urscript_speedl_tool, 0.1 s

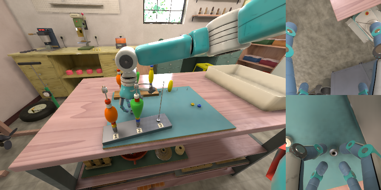R -51 292 321, 0 100 0, -84 0 -54, 30, tips 0 -22 123, 22 0 123, 0 21 123, -22 0 123. L -429 -63 117, 0 100 0, 85 0 53, 126, tips 0 73 123, 73 0 123, 0 -73 123, -73 0 123. Base. Head -32 34. Camera 340, 0 57 82, 100 0 0

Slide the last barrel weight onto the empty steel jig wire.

speedl(in_tool([0.002, -0.001, 0.069, 0.00, 0.00, 0.00]), a=5) # right
rq_move(209) # right
set_thumb([0.000, 0.025, 0.000]) # right
set_index([-0.026, 0.000, 0.000]) # right
set_middle([0.000, -0.026, 0.000]) # right
set_ring([0.031, 0.000, 0.000]) # right
speedl(in_tool([0.000, 0.000, 0.000, 0.00, 0.00, 0.00]), a=5) # left
rq_move(0) # left
set_thumb([0.000, 0.000, 0.000]) # left
set_index([0.000, 0.000, 0.000]) # left
set_middle([0.000, 0.000, 0.000]) # left
set_ring([0.000, 0.000, 0.000]) # left
set_base([0.000, 0.000, 0.00])
set_head([0.00, 0.00])
